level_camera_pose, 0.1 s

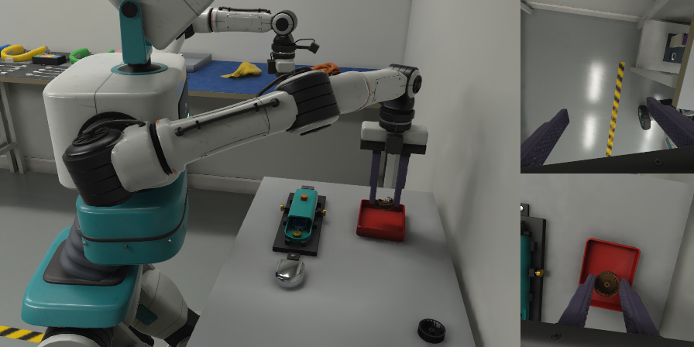R 277 485 911, 0 100 0, 98 0 -20, 40. L 68 432 1330, 0 100 0, 7 0 -100, 128. Base. Camera 1373, 0 43 90, 100 -1 0
R569621478500600500598500480040 L517608583500600500507500400128 B500500500

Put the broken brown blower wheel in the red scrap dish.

R569622478500600500598500480028
